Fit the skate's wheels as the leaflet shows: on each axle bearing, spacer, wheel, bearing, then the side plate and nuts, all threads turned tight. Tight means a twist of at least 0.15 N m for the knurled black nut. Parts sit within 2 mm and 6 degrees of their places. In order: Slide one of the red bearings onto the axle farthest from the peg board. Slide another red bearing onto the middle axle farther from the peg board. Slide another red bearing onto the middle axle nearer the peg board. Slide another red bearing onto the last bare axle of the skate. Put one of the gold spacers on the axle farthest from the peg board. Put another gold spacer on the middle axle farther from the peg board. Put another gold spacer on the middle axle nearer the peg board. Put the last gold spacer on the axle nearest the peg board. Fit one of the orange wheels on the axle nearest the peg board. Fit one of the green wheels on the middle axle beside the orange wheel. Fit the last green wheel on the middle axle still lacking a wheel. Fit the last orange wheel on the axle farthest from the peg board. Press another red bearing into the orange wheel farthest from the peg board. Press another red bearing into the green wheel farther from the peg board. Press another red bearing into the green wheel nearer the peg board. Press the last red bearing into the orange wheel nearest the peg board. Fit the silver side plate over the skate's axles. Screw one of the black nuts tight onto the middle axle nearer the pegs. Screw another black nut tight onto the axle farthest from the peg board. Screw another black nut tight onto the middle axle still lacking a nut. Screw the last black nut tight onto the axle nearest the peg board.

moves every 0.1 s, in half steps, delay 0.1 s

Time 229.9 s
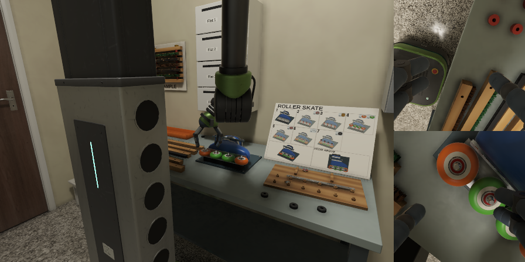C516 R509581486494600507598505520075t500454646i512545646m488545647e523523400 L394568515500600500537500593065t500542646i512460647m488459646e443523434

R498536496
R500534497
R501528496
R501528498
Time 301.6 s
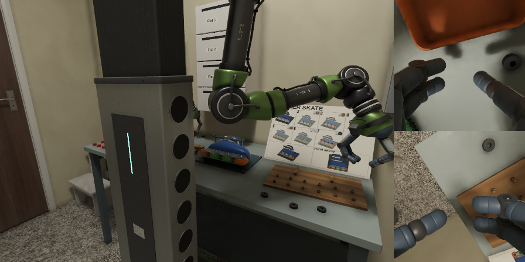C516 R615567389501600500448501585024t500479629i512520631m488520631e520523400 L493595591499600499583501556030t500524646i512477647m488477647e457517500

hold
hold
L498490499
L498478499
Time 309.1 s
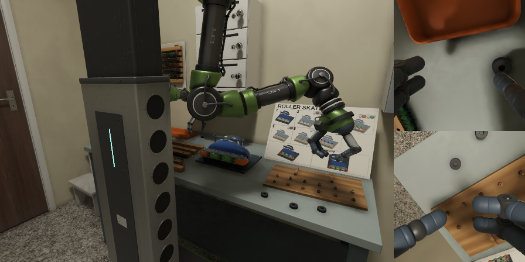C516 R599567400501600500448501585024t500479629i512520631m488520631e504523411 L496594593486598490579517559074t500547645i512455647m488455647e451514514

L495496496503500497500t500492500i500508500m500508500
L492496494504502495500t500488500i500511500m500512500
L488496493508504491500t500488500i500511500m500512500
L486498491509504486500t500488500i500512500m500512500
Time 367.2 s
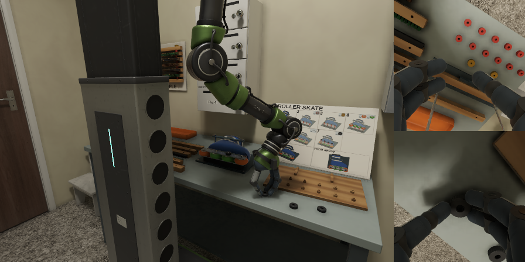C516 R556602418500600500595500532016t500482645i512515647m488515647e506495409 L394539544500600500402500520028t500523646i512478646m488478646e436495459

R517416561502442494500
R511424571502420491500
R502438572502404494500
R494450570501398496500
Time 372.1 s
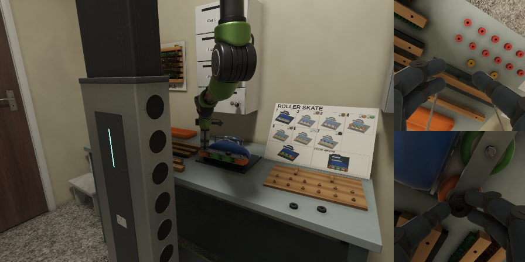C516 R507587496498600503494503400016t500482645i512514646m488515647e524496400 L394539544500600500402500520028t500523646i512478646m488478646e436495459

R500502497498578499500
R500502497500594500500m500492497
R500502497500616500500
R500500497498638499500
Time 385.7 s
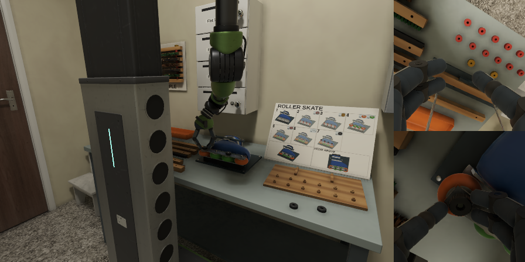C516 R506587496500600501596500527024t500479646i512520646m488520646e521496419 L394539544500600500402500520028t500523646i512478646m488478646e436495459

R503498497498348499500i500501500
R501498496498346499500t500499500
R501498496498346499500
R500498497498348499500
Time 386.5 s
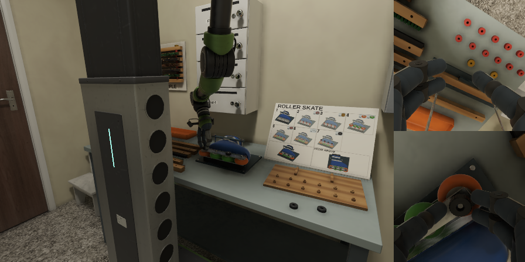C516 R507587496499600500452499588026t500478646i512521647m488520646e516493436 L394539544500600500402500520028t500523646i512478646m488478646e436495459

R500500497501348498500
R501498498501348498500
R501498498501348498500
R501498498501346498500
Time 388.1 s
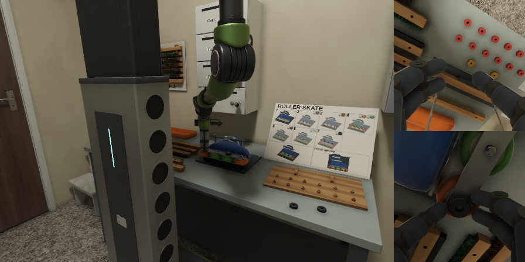C516 R507588496500600500494500400025t500478646i512521647m488520646e523496402 L394539544500600500402500520028t500523646i512478646m488478646e436495459

Rt500503500i500498500m500498500
Rt500505500i500495500m500495500
Rt500505500
Rt500500499i500495500m500495500
Rt500503499i500499500m500500499
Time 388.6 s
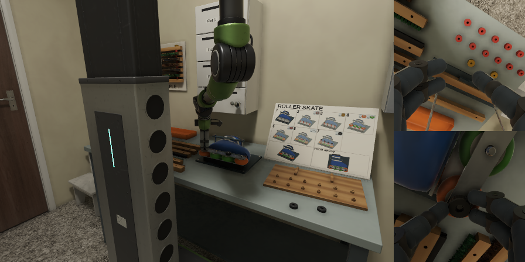C516 R507587496500600500494500400019t500481646i512517647m488517646e523496402 L394539544500600500402500520028t500523646i512478646m488478646e436495459

Rt500507498i500497499m500498499
Rt500512496i500495498m500495498
Ri500494497m500494498
R500498497500502500500t500512496i500493498m500493498
R499498494499524502500i500493498
R499498494499554502500
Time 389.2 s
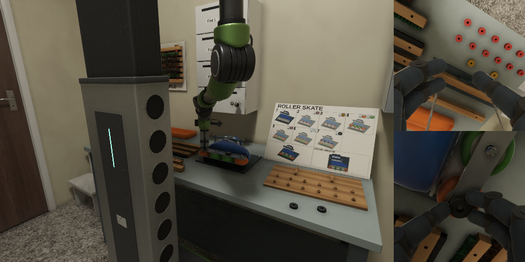C516 R507588496500600500491500400016t500482645i512515646m488515646e523496402 L394539544500600500402500520028t500523646i512478646m488478646e436495459

R501500496500578500500
R501500496498600499500i500495498
R501498496500622497500
R500498497500642497500
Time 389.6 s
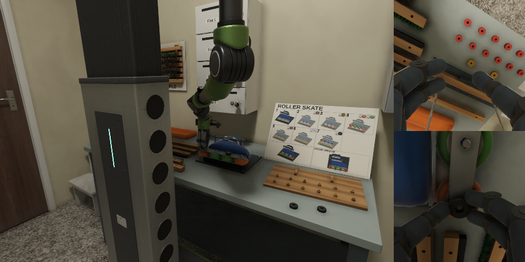C516 R507588496499600499442498418016t500482646i512515646m488515646e523496408 L394539544500600500402500520028t500523646i512478646m488478646e436495459

R501498496500652497500
R501498496500654497500
R501498496498654499500
R501498496498654499500
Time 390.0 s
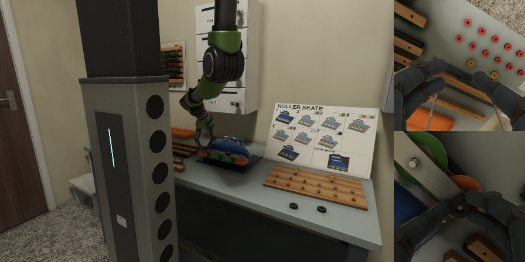C516 R507588496499600501400499493016t500482645i512515646m488515646e518496421 L394539544500600500402500520028t500523646i512478646m488478646e436495459

R500498497496654499500
R498498496496652499500
R498498496496652499500
R498498496498652499500
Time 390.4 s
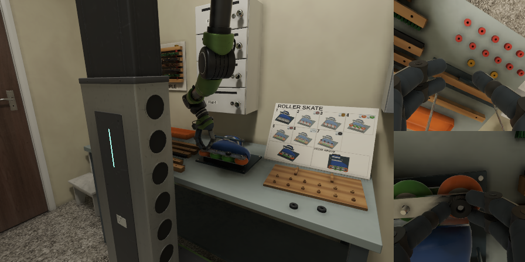C516 R507588496499600500425499566016t500483645i512515646m488516646e515494431 L394539544500600500402500520028t500523646i512478646m488478646e436495459

R500498497498652499500
R500498497498652499500t500510496i500493497m500492497
R500498497499652502500
R500498497499652502500
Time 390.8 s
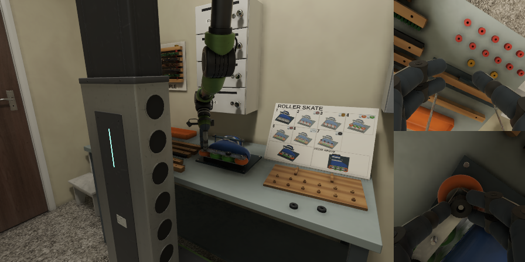C516 R507588496500600500516500599016t500483645i512516646m488516646e518493436 L394539544500600500402500520028t500523646i512478646m488478646e436495459

R500498497500652500500
R500498497500652500500
R500498497500654500500
R500498497502654501500
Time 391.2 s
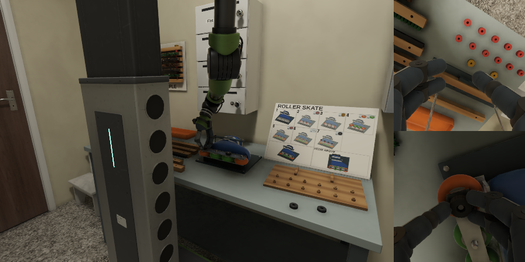C516 R506588496500600500581500559016t500483645i512516646m488516646e521495430 L394539544500600500402500520028t500523646i512478646m488478646e436495459

R501498498502654501500
R501498498500652500500
R503498497500652500500
R501498496501642498500
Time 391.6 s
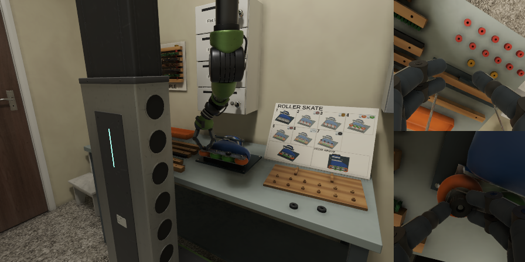C516 R506588496500600498593500463016t500483645i512516646m488515646e521496412 L394539544500600500402500520028t500523646i512478646m488478646e436495459

R501498496504626498500
R501498496504608498500
R501496496504588498500
R500496497503554500500i500494498
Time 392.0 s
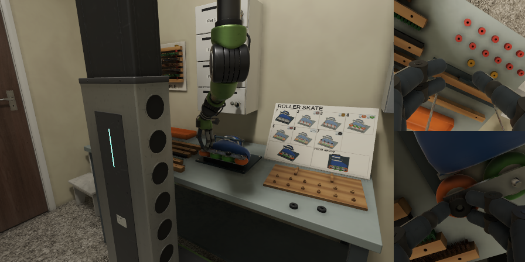C516 R507588496499600499553499416016t500482645i512515646m488515646e521496404 L394539544500600500402500520028t500523646i512478646m488478646e436495459

hold
R500498497501506498500
hold
hold
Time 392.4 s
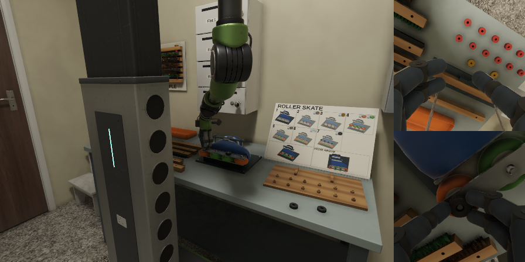C516 R507588496498600499538500407016t500482645i512515646m488515646e522496402 L394539544500600500402500520028t500523646i512478646m488478646e436495459

hold
Rt500506498i500497499m500496498
Rt500501500i500499500m500499500
Rt500499500i500501500m500501500
Rt500498500i500503500m500503500
Rt500498500
hold
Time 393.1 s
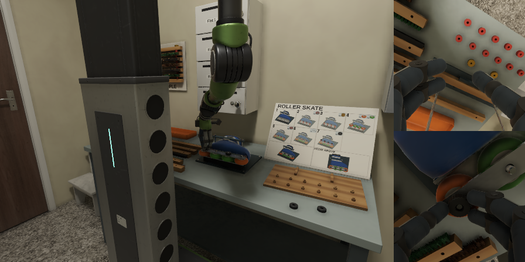C516 R507588496499600499538500407020t500480646i512517646m488517646e522496402 L394539544500600500402500520028t500523646i512478646m488478646e436495459

R501498498
hold
R501498498501488498500
R500498497500460500500
R500496497500432500500
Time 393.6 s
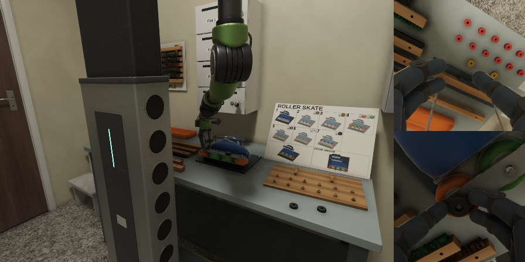C516 R507587496500600500541500409022t500479646i512518646m488518646e522496402 L394539544500600500402500520028t500523646i512478646m488478646e436495459

R498494499500408500500
R498496499502386501500t500500499
R498498499502366501500
R500498500502352501500
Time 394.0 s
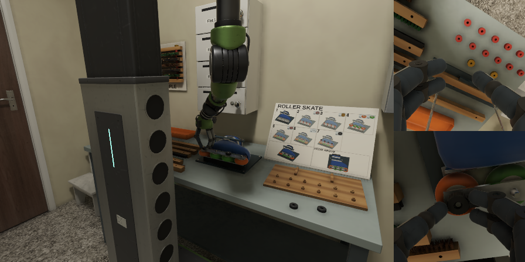C516 R507587496500600499588499453023t500478645i512518646m488518646e521496409 L394539544500600500402500520028t500523646i512478646m488478646e436495459

R500498500502348501500i500501500m500501500
R500498500499346502500m500502500
R501498498499348502500i500502501m500502501
R501498498497346500500
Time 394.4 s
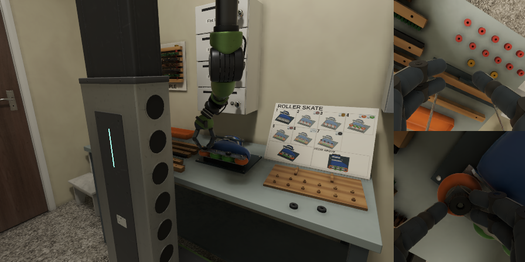C516 R506587496500600501596500529024t500478645i512519646m488519646e521496420 L394539544500600500402500520028t500523646i512478646m488478646e436495459

R501498496498348499500
R500498497498346499500
R501498496498348499500t500500501
R501498498500348500500
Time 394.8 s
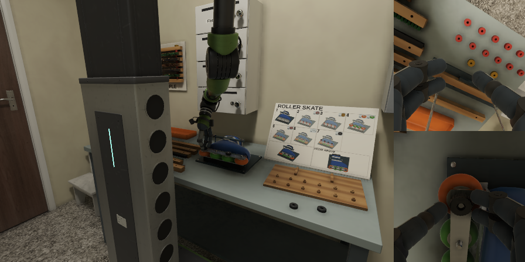C516 R507587496499600501537500593025t500478645i512520647m488520647e520494433 L394539544500600500402500520028t500523646i512478646m488478646e436495459

R501498498500348500500
R501498498500348500500
R501500498500348500500
R500500497501348498500
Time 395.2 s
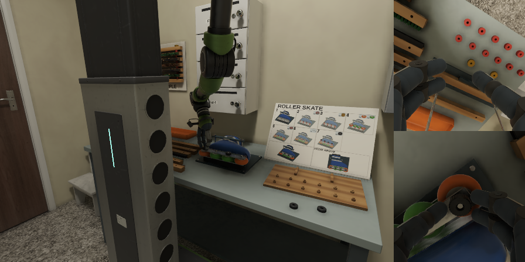C516 R507587496499600500451499587025t500478646i512520647m488520647e516493436 L394539544500600500402500520028t500523646i512478646m488478646e436495459

R500500497501346498500
R500498497501346498500
R503498497501348498500
R503498497501348498500
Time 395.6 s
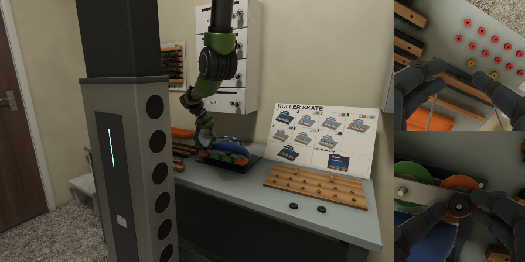C516 R507587496499600500401499515025t500478646i512520647m488520647e516495427 L394539544500600500402500520028t500523646i512478646m488478646e436495459

R501498498503348500500
R500498497502348501500
R500500497502352501500
R498500499502368501500
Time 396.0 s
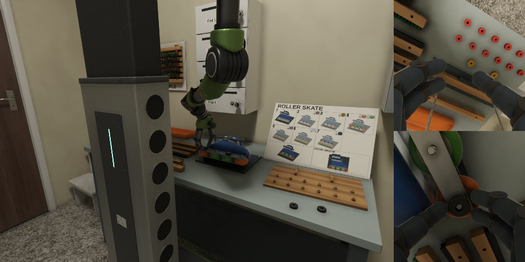C516 R507587496500600498426499432025t500478646i512520647m488520647e521496412 L394539544500600500402500520028t500523646i512478646m488478646e436495459

R500502500503386503500
R500502500503404503500
R500502500504434501500
R500500500504464501500t500500499
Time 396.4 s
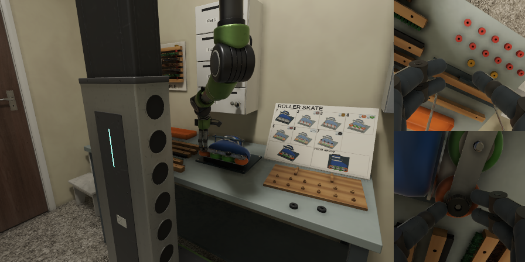C516 R507587496500600498484498401025t500478646i512520647m488520647e523496404 L394539544500600500402500520028t500523646i512478646m488478646e436495459

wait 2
R501500498500500500500
hold
Rt500502501i500496500m500496500
Rt500504501i500494500m500495500
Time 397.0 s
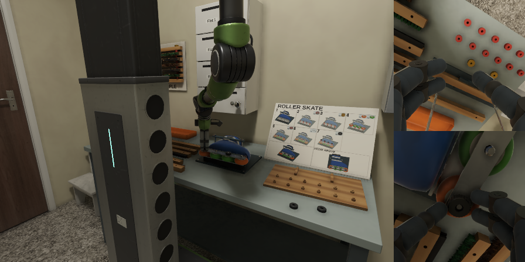C516 R507588496500600500494500400025t500478645i512520647m488520647e523496402 L394539544500600500402500520028t500523646i512478646m488478646e436495459

Rm500495500
Rt500501500i500499500m500499500
Rt500504498i500498499m500498499
Rt500508497i500495498m500495498
R500500497500504500500t500511496i500492497m500492497
R500500497500526500500t500510496
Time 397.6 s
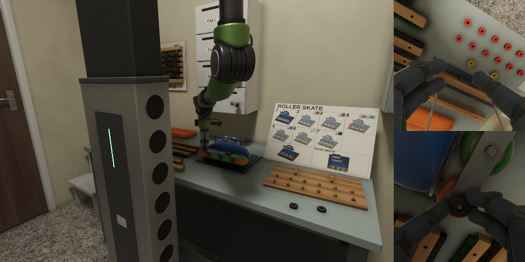C516 R507588496500600500494500400017t500481645i512515647m488516646e523496402 L394539544500600500402500520028t500523646i512478646m488478646e436495459

R498500496500556500500t500511496i500492497m500492497
R500498497500580500500
R500498497500604500500m500493498
R500498497498624499500
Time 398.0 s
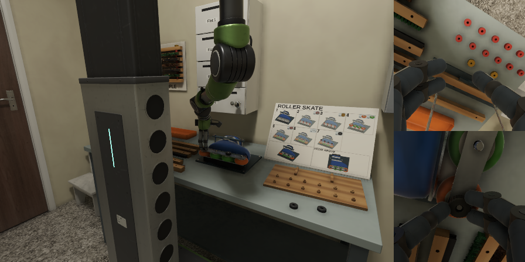C516 R507588496499600500463499407016t500482645i512514646m488515646e523496405 L394539544500600500402500520028t500523646i512478646m488478646e436495459

R500498497498642499500
R500498497500650497500
R501498496500654497500
R501498496498654499500
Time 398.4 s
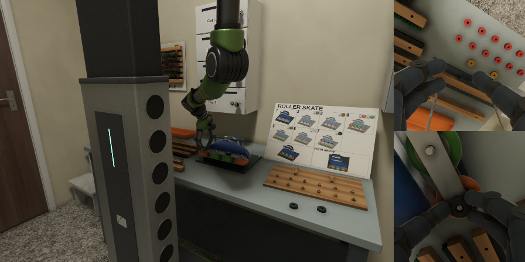C516 R507588496498600500412498452016t500482645i512514646m488515646e520496414 L394539544500600500402500520028t500523646i512478646m488478646e436495459

R501498496497654497500
R500498497496654499500
R500498497496652499500
R500498497497652500500
